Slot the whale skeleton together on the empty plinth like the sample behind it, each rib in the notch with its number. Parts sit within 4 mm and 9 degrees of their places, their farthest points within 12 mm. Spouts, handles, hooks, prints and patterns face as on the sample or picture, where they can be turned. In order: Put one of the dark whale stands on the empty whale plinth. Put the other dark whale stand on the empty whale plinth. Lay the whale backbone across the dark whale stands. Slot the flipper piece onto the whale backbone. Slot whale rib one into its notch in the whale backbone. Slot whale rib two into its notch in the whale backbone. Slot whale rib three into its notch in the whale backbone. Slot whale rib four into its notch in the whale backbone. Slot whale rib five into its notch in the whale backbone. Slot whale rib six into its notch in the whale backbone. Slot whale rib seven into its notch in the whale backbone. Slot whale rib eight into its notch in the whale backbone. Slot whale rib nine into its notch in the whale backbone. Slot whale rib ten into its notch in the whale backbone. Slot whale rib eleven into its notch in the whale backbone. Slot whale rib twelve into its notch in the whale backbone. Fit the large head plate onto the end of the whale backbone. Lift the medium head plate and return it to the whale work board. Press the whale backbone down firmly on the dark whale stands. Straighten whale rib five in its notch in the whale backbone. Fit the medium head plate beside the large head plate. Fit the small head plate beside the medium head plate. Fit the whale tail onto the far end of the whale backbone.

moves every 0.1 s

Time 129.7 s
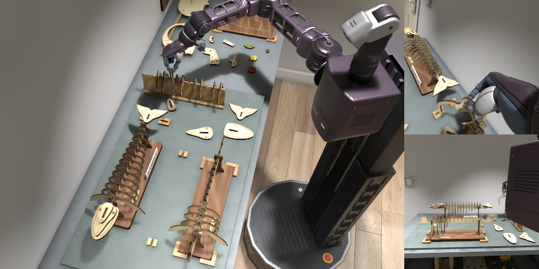C554 R470753501494598481402491482000t513533604i514545605m506538553r492535548l482534544e554714547

R533501455499480499500e504499501
R532500454500480500500e501497499
R531500453500480500500
R530501451499480499500
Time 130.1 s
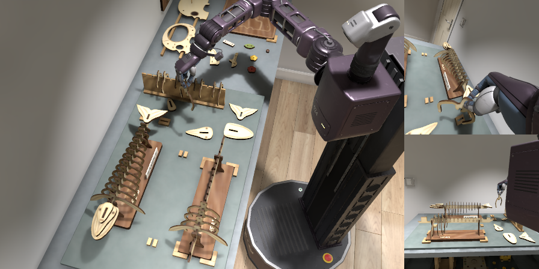C554 R483753483499598481411491455000t513533604i514545605m506538553r492535548l482534544e554713547

R527501450499481499500
R524500448499482499500
R521500448500483500500
R517500447500484500500e474497481
